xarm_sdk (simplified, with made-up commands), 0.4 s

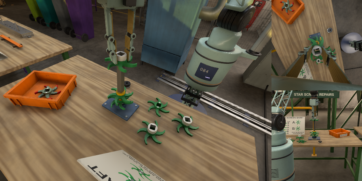R 742 -325 1089, 0 0 -100, -92 40 0, 46. Base. Camera 1098 -48 1320, -65 -36 -68, -54 84 8
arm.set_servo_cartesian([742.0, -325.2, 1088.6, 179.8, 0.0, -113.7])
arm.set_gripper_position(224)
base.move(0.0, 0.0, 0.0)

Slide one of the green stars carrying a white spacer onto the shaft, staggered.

arm.set_servo_cartesian([741.7, -325.7, 1065.8, 180.0, 0.0, -113.7])
arm.set_gripper_position(128)
base.move(0.0, 0.1, 0.0)
